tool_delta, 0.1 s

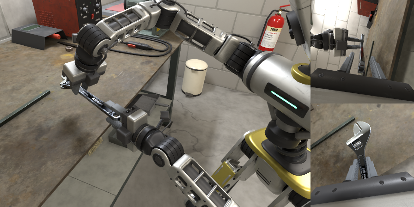R -212 377 581, -36 88 32, 66 0 75, 22. L -102 389 484, -75 -1 66, -1 100 1, 45. Camera 502, 4 59 81, 100 -7 0

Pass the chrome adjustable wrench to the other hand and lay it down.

R500500497500500500478 L501501509500500500487
